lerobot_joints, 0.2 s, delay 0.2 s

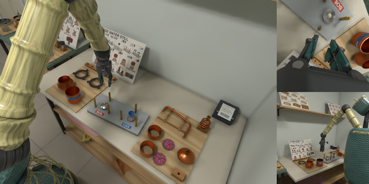R joints 145 8 10 115 -22 -32 -1, 665 -182 158, 0 1 -100, -41 91 1, 37. Torso joints 589. Base. Camera 30 -694 913, 63 28 -72, 46 -89 5
{"j1.pos": 144.6, "j2.pos": 7.6, "j3.pos": 10.0, "j4.pos": 115.4, "j5.pos": -22.2, "j6.pos": -32.0, "j7.pos": -1.1, "grip.pos": 33, "t1.pos": 588.7, "forward.pos": 0.0, "left.pos": 0.0, "turn_left.pos": 0.0}

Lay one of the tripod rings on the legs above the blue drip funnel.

{"j1.pos": 137.9, "j2.pos": 1.3, "j3.pos": 14.4, "j4.pos": 106.4, "j5.pos": -18.8, "j6.pos": -33.9, "j7.pos": 2.4, "grip.pos": 45, "t1.pos": 588.7, "forward.pos": -0.1, "left.pos": 0.0, "turn_left.pos": 0.0}
